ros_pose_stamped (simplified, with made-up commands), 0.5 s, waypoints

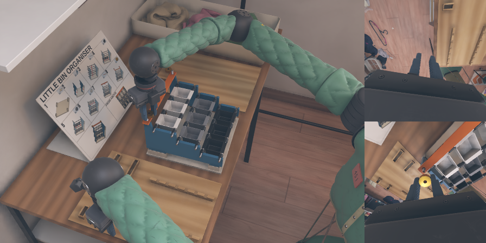R 776 -266 220, 0 1 -100, -78 -63 -1, 27. L 841 133 226, 0 1 -100, -62 -79 -1, 22. Camera 679 604 1105, -1 -69 -73, -100 2 0
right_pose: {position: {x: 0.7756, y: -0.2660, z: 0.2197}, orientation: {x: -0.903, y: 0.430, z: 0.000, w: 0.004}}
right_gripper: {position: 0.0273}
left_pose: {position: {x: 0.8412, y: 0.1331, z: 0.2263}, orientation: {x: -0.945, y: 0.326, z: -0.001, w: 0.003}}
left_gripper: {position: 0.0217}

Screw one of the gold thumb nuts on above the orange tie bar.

right_pose: {position: {x: 0.7795, y: -0.2702, z: 0.2177}, orientation: {x: -0.903, y: 0.430, z: 0.000, w: 0.003}}
right_gripper: {position: 0.0218}
left_pose: {position: {x: 0.8412, y: 0.1334, z: 0.2261}, orientation: {x: -0.945, y: 0.326, z: -0.001, w: 0.003}}
